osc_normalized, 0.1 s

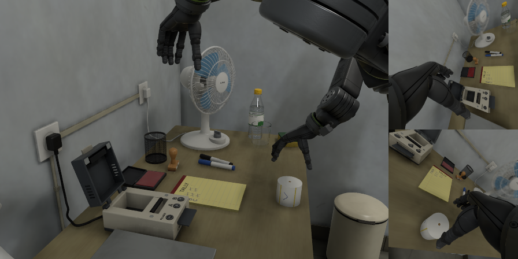R 358 114 126, 0 0 -100, 89 45 0, 81, tips 13 -10 103, 18 89 104, 3 90 105, -11 90 102, -24 88 86. L 362 440 420, 0 0 -100, -100 0 0, 81, tips 13 10 103, 18 -89 104, 3 -90 105, -11 -90 102, -24 -88 86. Camera -220 739 508, 83 -45 -34, -48 -88 0

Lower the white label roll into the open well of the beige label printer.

[-0.003, 0.002, -0.005, 0.000, 0.000, 0.000, -1.00, 0.000, 0.000, 0.000, 0.000, 0.000, 0.000, 0.000, 0.000, 0.000, 0.000, 0.000, 0.000, 0.000, 0.000, 0.000, 0.000, 0.000, 0.000, 0.000, 0.000, 0.000, -1.00, 0.000, 0.000, 0.000, 0.000, 0.000, 0.000, 0.000, 0.000, 0.000, 0.000, 0.000, 0.000, 0.000, 0.000, 0.000]
